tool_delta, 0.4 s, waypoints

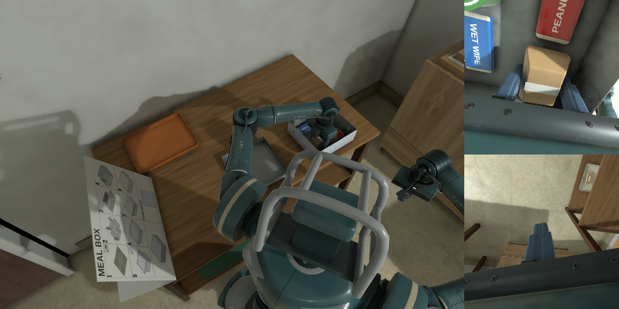R 476 937 424, 0 100 1, -78 0 62, 0. L 272 1047 729, -1 100 0, 53 0 -85, 54. Base. Camera 1075, -6 83 55, 100 8 0

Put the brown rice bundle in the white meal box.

R500500500 L500500514500500500490 B500500500
